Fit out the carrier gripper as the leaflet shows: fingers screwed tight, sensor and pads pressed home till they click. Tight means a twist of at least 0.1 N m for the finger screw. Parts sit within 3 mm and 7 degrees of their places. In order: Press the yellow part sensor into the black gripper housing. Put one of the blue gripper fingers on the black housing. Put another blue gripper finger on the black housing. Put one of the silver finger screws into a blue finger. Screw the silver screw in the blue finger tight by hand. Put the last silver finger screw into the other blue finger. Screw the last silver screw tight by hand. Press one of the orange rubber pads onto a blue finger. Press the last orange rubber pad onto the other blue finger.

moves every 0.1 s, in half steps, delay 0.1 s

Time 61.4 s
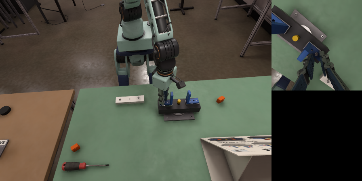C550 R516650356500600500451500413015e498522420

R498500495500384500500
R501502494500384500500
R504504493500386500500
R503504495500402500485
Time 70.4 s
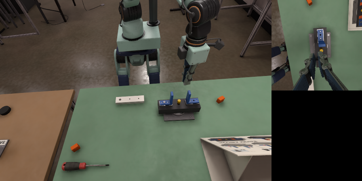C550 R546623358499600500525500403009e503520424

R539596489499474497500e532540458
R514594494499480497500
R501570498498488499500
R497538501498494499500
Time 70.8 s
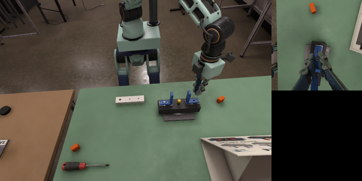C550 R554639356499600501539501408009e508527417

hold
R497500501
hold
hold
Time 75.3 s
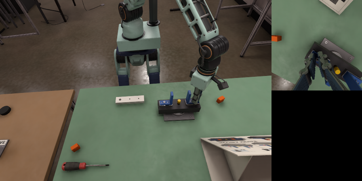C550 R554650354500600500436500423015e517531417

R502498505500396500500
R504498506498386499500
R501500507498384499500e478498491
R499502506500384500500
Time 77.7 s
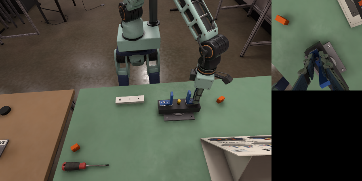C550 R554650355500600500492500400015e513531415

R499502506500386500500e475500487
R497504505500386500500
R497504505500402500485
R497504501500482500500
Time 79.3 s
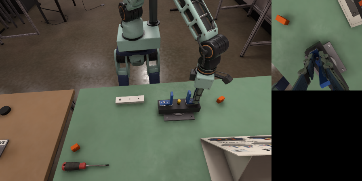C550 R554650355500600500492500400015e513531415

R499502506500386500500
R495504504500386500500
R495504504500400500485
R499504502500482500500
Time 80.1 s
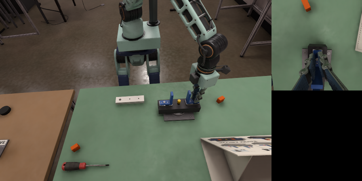C550 R554651355500600500520500402009e510531414

R499504493500618500500
R496504494500618500500
R497502496500602500515
R500500500500522500510
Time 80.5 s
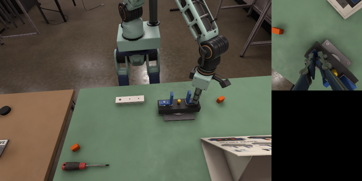C550 R554651354500600500433500426010e518532417

R503498504500436500505
R502498505500394500500
R502498505498386499500e475496492
R501498507498384499500
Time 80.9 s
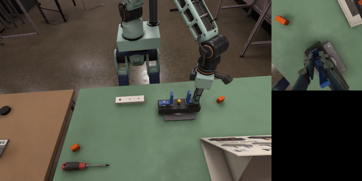C550 R554650355500600500481500402015e514531415

R499502506500386500500
R495504504500386500500
R495506504500402500485
R499504502500482500500
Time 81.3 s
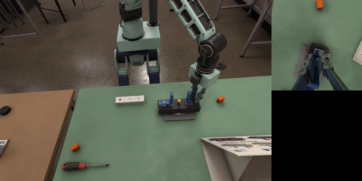C550 R554650356500600500562500421015e508531413

R503504495500568500500
R503504495500608500500
R503504495500616500500
R501504494500618500500
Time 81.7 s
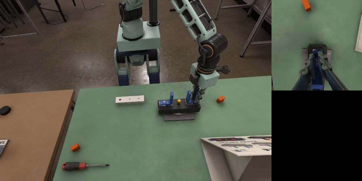C550 R554651355500600500510500400009e512531414

R499504493500620500500
R498504495500618500500
R496504494500608500500
R497504496500572500500
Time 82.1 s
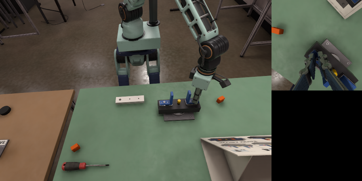C550 R554651354500600500432500427009e518532417

hold
hold
hold
R502500501500454500514
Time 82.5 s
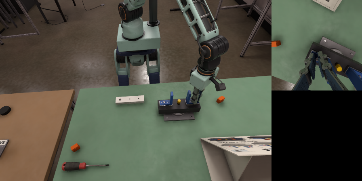C550 R553651354500600500424500435009e518532417

R504498505500406500505e483496494
R504496506500388500500
R503496508500386500500
R499500506498384499500
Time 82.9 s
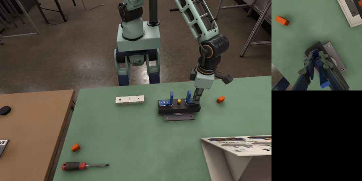C550 R554650355500600500481500402015e515531416

R497502505500386500500
R497504505500384500500
R498506504500400500485
R500504500500482500500
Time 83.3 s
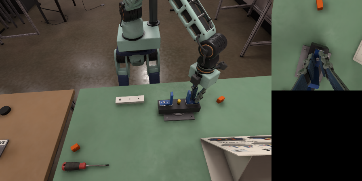C550 R554650356500600500568500427015e507531412

R502504496500568500500
R503504495500608500500
R501504494500620500500
R501504494500620500500
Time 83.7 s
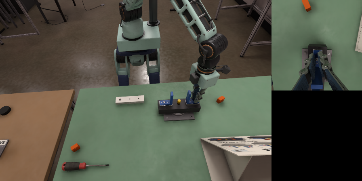C550 R554651355500600500509500400010e512531414

R499504493500618500500
R496504494500616500500
R497502496500600500514e531500518
R500500500500522500509
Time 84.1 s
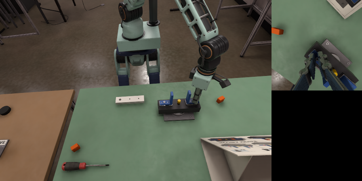C550 R554651354500600500433500426010e518532417

R503498504500434500505
R502498505500392500500
R502498505498384499500
R501498507498386499500
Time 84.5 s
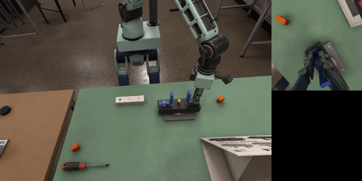C550 R554650355500600500493500400015e513531415

R499500506500386500500
R497504505500386500500
R495506504500402500485
R497504501500482500500
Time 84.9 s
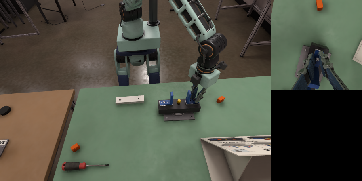C550 R554650356500600500562500421015e508531413

R503504495500568500500
R503504495500608500500
R501504494500618500500
R499504493500618500500
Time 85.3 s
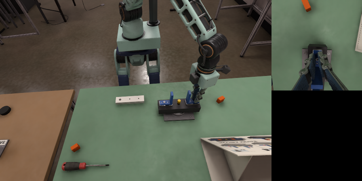C550 R554651355500600500520500402010e510531413

R498504495500618500500
R496504494500618500500e536502518
R496504495500602500514
R498500499500522500509
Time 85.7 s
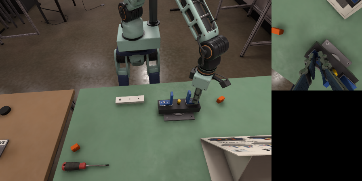C550 R554651354500600500439500421010e517531417

R503498504500434500505
R501498503498396499500
R502498505498388499500
R501500507500384500500
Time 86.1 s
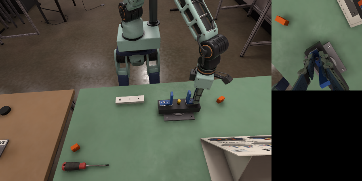C550 R554650354500600500481500402015e515531416

R499502506500384500500
R497504505500384500500
R495504504500402500485
R499504502500482500500
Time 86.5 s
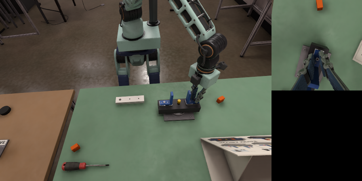C550 R554650356500600500562500422015e508531412

R502504496500568500500
R503504495500608500500e537498519
R501504494500618500500
R501504494500618500500
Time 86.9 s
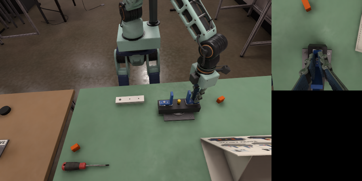C550 R554651355500600500520500402010e510531414

R499504493500618500500
R498504495500618500500
R496504494500608500500
R497504496500570500500
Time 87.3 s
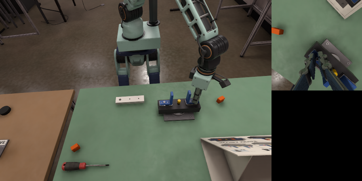C550 R554651354500600500439500421010e517531417

R498504499500528500500
R500504500
hold
R500502500500494500515
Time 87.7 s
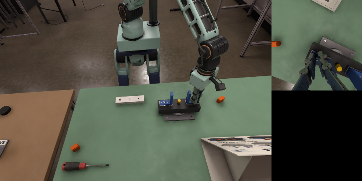C550 R553651354500600500424500435010e519532418

R502500501500452500509
R504498505500408500505
R502498505500390500500
R502498505500386500500
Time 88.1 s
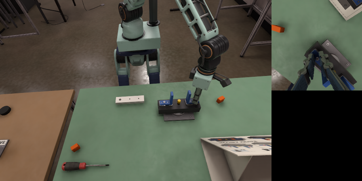C550 R554650354500600500461500408015e516531417

R501500507498386499500
R499502506498386499500
R497502505500388500500
R495504504500402500485e480504487
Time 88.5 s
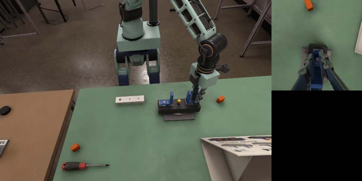C550 R554650356500600499545499411015e510531414

R499504502500482500500
R502504496500568500500
R503504495502610501500
R503504495500616500500
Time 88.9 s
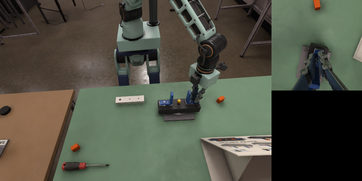C550 R554651356500600500541500409010e509531413

R501504494500618500500
R499504493500618500500
R498504495500618500500
R498502495500602500514
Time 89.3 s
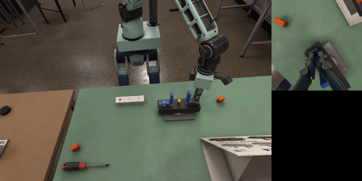C550 R554651354500600500456500410010e516531416

R500500500500520500509
R503498504500434500503
R502498505498394499500
R502498505498384499500
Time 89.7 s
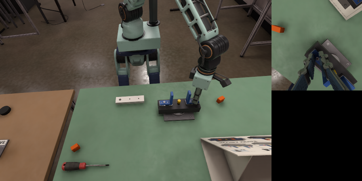C550 R554650354500600500460500408015e516531417

R501500507500384500500
R499502506499386502500e477500488
R497504505500386500500
R497504505500400500485
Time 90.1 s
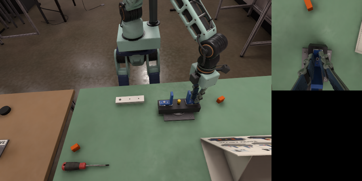C550 R554650356500600500544500410015e510531414

R498504499500480500500
R502504496500570500500
R503504495500610500500
R501504494500618500500
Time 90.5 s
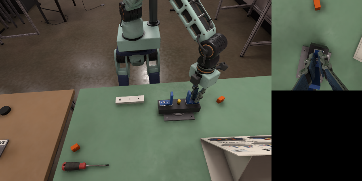C550 R554651356500600500541500409010e509531413

R499504493500620500500
R499504493500618500500
R496504494500616500500
R496502495500602500514
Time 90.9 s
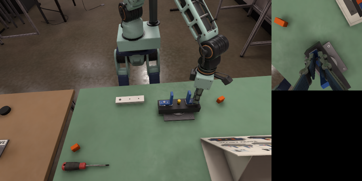C550 R554651354500600500456500410009e515531416

R498500499500522500510e512500508
R503498504500436500505
R504498506500394500500
R502498505498384499500
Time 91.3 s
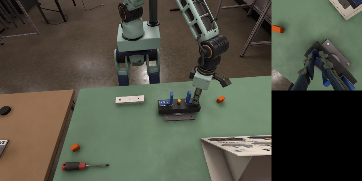C550 R554650354500600500470500405015e515531416

R499500506498384499500
R499502506500386500500
R497504505500384500500
R495504504500402500485
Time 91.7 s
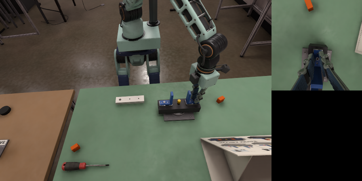C550 R554650356500600500554500416015e508531413

R499504502500482500500
R504504497500570500500
R503504495500608500500
R503504495500616500500
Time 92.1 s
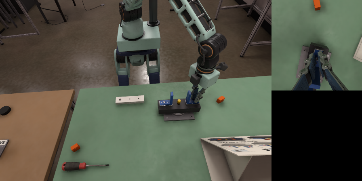C550 R554651355500600500531500405009e510531414

R501504494500620500500
R499504493500620500500
R498504495500618500500e537502516
R496504494500612500500
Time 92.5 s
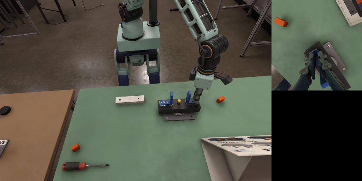C550 R554651354500600500447500415009e517531417

R497504496500570500500
R499504497500528500500
hold
hold
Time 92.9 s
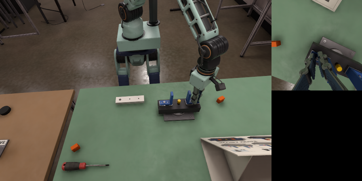C550 R553651354500600500424500435009e519531418

R502500501500454500514
R504498505500404500506
R504496506500386500500
R501498507500386500500
